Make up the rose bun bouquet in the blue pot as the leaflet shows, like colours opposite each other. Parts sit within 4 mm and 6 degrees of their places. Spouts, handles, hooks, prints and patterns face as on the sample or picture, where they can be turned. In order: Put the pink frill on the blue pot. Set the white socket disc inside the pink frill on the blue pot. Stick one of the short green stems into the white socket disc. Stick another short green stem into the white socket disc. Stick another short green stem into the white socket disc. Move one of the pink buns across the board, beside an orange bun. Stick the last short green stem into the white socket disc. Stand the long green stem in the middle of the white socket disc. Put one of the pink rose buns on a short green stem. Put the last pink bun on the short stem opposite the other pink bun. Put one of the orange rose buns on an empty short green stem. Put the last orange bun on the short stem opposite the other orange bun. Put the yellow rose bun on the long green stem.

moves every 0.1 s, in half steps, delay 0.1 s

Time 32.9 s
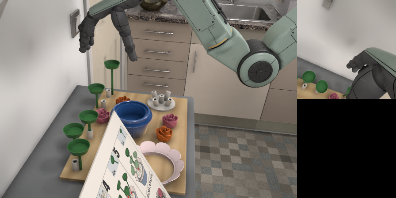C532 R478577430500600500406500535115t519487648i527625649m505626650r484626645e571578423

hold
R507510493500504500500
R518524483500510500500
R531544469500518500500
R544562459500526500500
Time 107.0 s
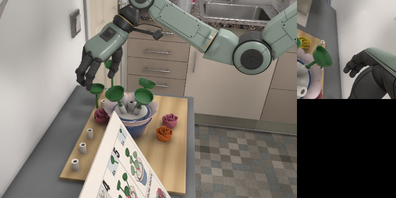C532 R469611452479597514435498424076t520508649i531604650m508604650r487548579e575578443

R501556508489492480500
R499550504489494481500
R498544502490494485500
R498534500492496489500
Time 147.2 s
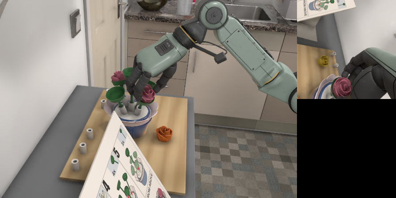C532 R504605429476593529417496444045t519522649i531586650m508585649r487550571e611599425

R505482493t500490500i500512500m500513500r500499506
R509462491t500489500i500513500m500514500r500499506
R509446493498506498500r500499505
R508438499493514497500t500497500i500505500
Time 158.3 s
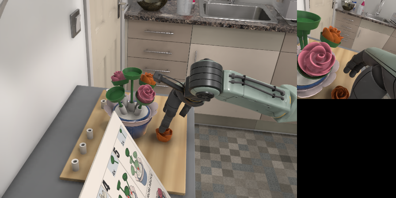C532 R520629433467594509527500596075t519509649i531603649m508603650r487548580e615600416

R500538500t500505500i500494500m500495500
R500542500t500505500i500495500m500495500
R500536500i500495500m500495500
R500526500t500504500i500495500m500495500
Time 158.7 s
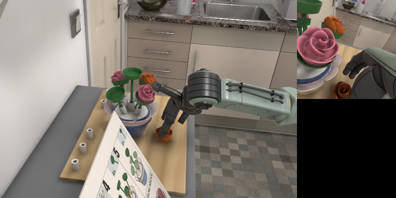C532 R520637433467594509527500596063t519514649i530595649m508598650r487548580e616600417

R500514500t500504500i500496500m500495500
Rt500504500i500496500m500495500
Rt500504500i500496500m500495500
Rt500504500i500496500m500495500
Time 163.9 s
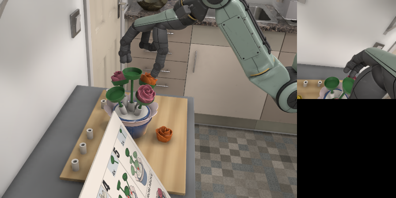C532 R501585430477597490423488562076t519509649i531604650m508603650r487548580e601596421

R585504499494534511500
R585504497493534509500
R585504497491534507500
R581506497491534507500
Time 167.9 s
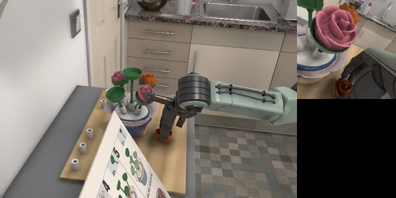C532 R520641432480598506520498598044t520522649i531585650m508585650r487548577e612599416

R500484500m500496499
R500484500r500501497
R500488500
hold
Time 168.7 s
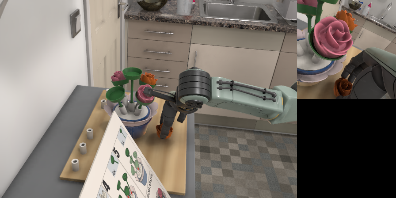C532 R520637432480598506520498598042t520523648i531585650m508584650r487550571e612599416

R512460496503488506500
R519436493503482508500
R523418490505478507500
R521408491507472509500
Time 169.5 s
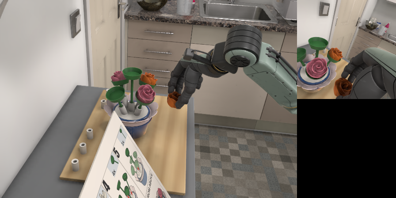C532 R526605429468595504486491599041t520524648i531584650m508584650r487550571e622601417

R483432495506466499500
R471448496505466493500
R461462498504466489500
R449476500504468487500
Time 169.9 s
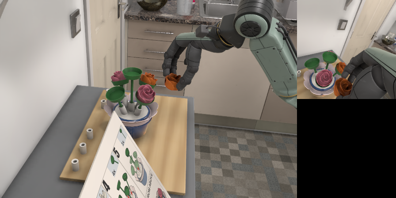C532 R522591428471596499460489591041t520524648i531584650m508584650r487550571e616600417

R441490501503470483500
R438496502503472481500
R437498500503472483500
R439500500503470483500
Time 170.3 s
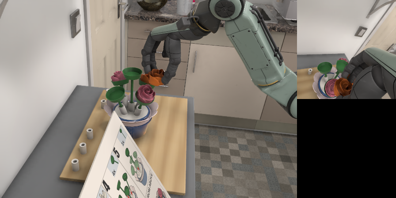C532 R509589428485599497439493579041t520524648i531584650m508584650r487550571e602596417

R439500500503470481500
R437498500503472481500
R437500500503472483500
R437502500503470483500
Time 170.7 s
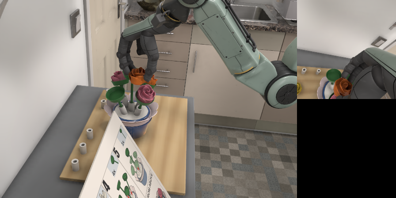C532 R496589428501600498422502563041t520524648i531584650m508584650r487550571e588590418

R439504501503470483500
R446510503503472483500
R452518504503472483500
R460528506504472485500t501504500i499498500m500496499
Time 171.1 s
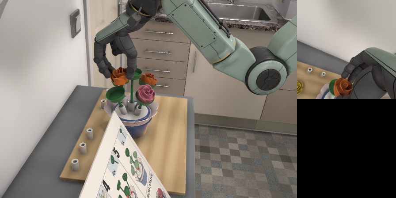C532 R484591428515599503411512543041t520524648i531584650m508584650r487550571e575581420

R471536507502472488500
R487540506501478492500
R499536508499486496500
R505522505500494498500
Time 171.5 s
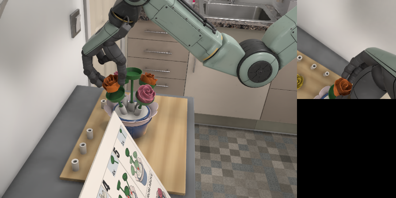C532 R479597430523597508406520527041t520523649i530584650m508583650r487550571e570577422

hold
hold
hold
R502508502
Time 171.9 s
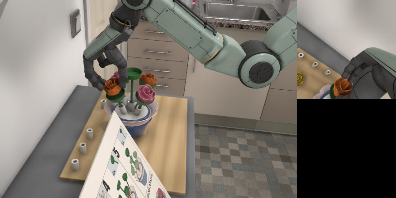C532 R479600430524597508405521525041t520524649i530584650m508583649r487550571e571578422

R507516503
R507518505
R507516505
R505514503
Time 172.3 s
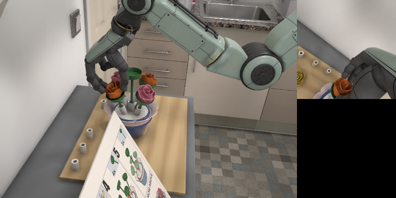C532 R480603431524597508405521525041t520524649i530584650m508583649r487550571e573580423

R502508502t499505499i501499500
R500504502
hold
R502502500
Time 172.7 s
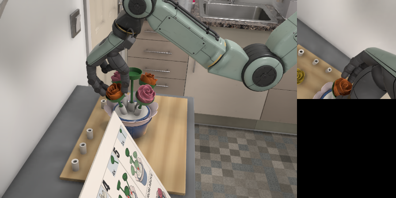C532 R481605432523597508405521525040t520524648i531584650m508583649r487550571e574581423

hold
hold
R500500500500498500500t500503500m500498500
R500500500498494498500t500501500m500499500
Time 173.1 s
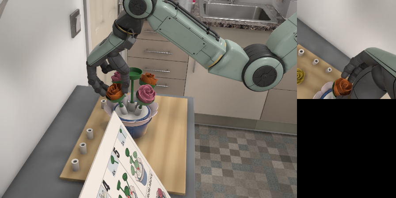C532 R481605432523597508405521524040t520524648i531584650m508583649r487550571e574581423

Rt500499500i500501500m500501500
hold
Rt500499500i500502500m500501500
Rt500499500i500502500m500502500
Rt500497500i500503500m500504500
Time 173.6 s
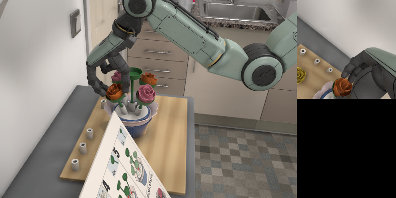C532 R481605432524597508405522522043t520522649i531585650m508584650r487550571e574581423

R500498500t500494500i500508500m500510500r500499503
R493480497t500491500i500511500m500512500r500499505
R486462490500500502500t500489500i500512500m500512500r500499506
R481458483499498506500t500490500i500511500m500511500r500499505
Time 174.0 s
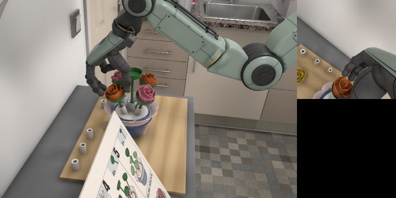C532 R480603431524597508405522522057t520517649i531593650m508593650r487549573e573580423

R474470476498494512500t500494500m500507500r500500504
R456500464497490521500t500498500
R442534453496488527500
R449560445494486527500r500500501
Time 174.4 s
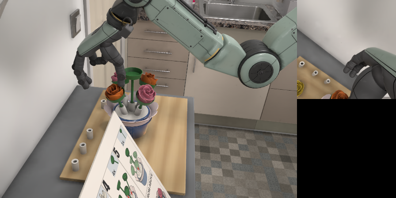C532 R473598426514599508402513518076t520508649i531603650m508604650r487549579e571578421

R469574442494484525500
R510576446495486517500
R549574450493486507500
R566568459494486501500
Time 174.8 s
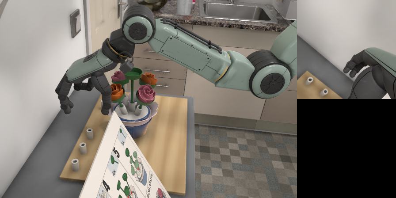C532 R466613413497600504400497507076t520508649i531603650m508604650r487549580e579585418

R566564467495488497500
R545554479495492495500
R522544488497494494500
R508524497
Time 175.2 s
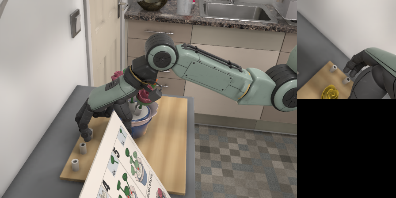C532 R479626406498600500400498498076t520508649i531603650m508604650r487549580e593592418

hold
R502500500
hold
hold
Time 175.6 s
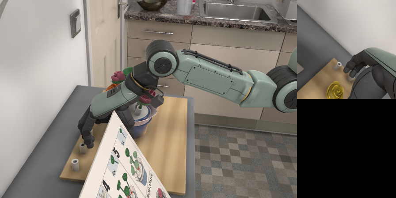C532 R480629405500600500400500496076t520508649i531603650m508604650r487549580e594593418

hold
R498514500t500504500i500496500m500497500
R498530498t500505500i500495500m500495500
R498540498t500505500i500495500
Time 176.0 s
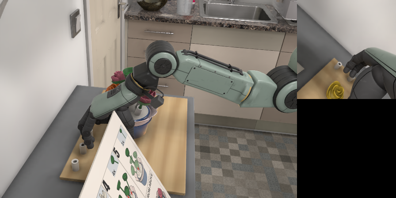C532 R480631405500600500400500496075t520509649i531603650m508604650r487549580e594593418

R500542500t500505500i500495500m500495500
R500536500t500504500i500495500m500495500
R500524500t500504500i500495500m500495500
R500510500t500504500i500495500m500495500
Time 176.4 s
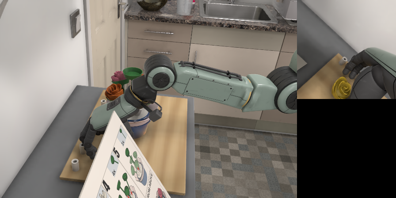C532 R480639405500600500400500497062t520515649i531596650m508597650r487549580e595593418

Rt500504500i500495500m500495500
Rt500504500i500495500m500495500
Rt500504500i500495500m500495500
Rt500504500i500495500m500495500
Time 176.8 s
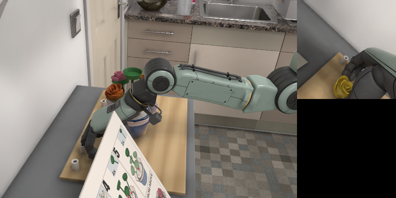C532 R480641405500600500400500497052t520519649i531590650m508591650r487549580e595593418

Rt500504500i500495500m500495500
Rt500499500i499500500m500495500
Rt500503500i499499500m500499500r500500499
Rt500506499i499498499m500500499r500500497
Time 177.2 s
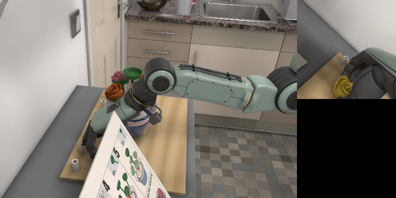C532 R480641405500600500400500497046t520521649i531586650m508586650r487549580e595593418

R500498500t500507499r500500496
R500482500t500507499i500496499m500498499
R500462500t500505500m500497500r500500497
R500436502498502500500i500496500r500500497
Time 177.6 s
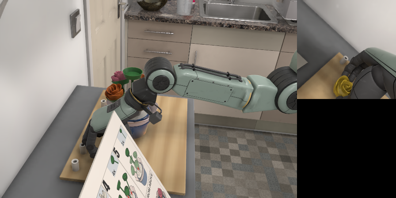C532 R480639405500600500400500497045t520523648i530586650m508587649r487549576e595593418

R501418504500506500500r500500497
R503408506500508500500
R504406510500510498500r500501498
R504404515500512498500
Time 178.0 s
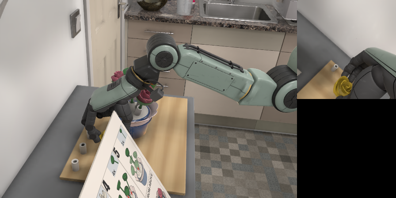C532 R480622406499600500400499500043t520523649i531585650m508586650r487549573e592592418

R507406521500512498500
R511410531500512498500
R514414540502514498500t501506499i500496499m500497499
R520422551502516500500
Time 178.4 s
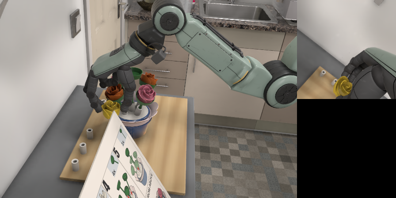C532 R482602410499600499400499509043t520523649i531585650m508586650r487550572e586589418

R524436565500516500500
R528452577500516498500
R532466584500518498500
R532480586500518498500
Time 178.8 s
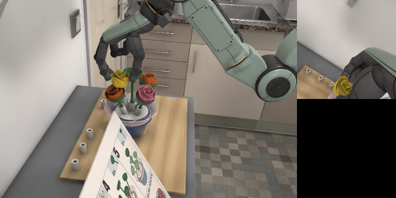C532 R487587424499600499402499521041t520524649i531584650m508585649r487550572e583587422

R529490578502516498500
R521500557502512498500
R514510534502508498500
R506510515502504500500
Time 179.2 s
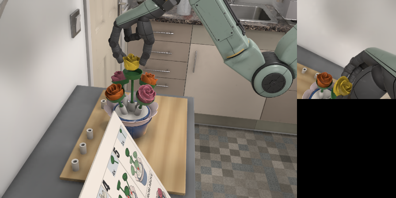C532 R493585440500600499406500533041t520524649i531584650m508585649r487550572e585588428

hold
hold
hold
R498508500
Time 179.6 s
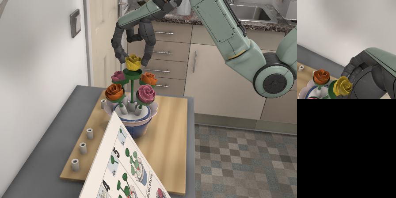C532 R494586442500600500406500534041t520524649i531584650m508585649r487550572e586588428

R496518499
R498522498
R500520500
R500516500
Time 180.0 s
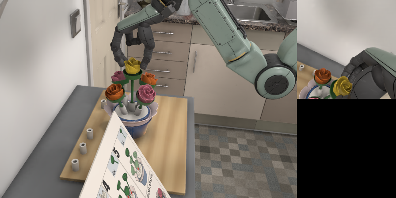C532 R494589442500600500406500534041t520524649i531584650m508585649r487550572e587589428

R500510500
hold
R500502500
hold
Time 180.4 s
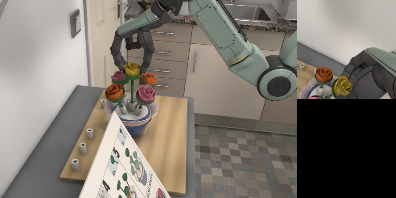C532 R494592442500600500406500534041t520524649i531584650m508585649r487550572e589590428

hold
R502500502500504500500t501504500i500498500
R500500502500506500500t500501500i500499500m500499500
R500500500t500499500i500501500m500501500
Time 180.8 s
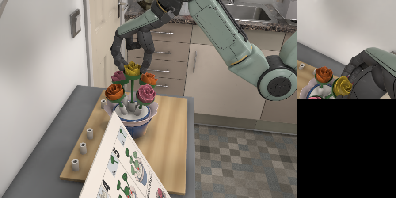C532 R494592442500600500407500536041t520524649i531584650m508585649r487550572e589590428

hold
Rt500499500i500501500m500501500
Rt500499500i500501500m500502500
Rt500497500i500503500m500503500
R500502500t500493500i500508500m500508500r500499502
R502508500500500502500t500491500i500511500m500510500r500499505
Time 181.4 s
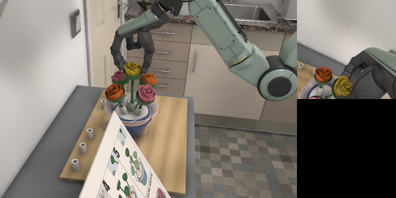C532 R494592442500600500407500537046t520522649i531586650m508587650r487550572e589590428

R504512499501500504500t500491500i500512500m500511500r500499506
R504514499t500495500r500500505
R500514500t500498500r500500503
R500512500r500500502
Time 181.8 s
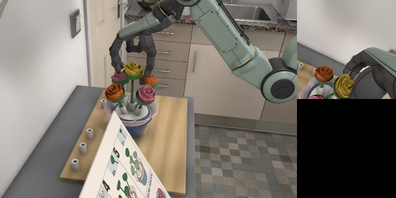C532 R494594442498600500407498537068t520512649i531599650m508599650r487549577e591592427

hold
hold
hold
R500500500t500502500i500498500m500499500
Rt500505500i500494500m500495500
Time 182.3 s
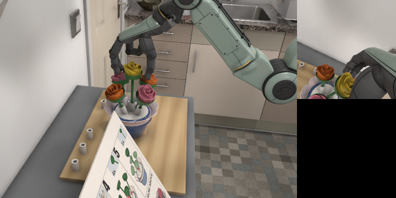C532 R494596442498600500407498537069t520512649i531600650m508600650r487549579e592592427

Rt500509500i500491500m500492500
Rt500511500i500490500m500489500
Rt500504500i500495500m500495500
Rt500503500i500496500m500496500
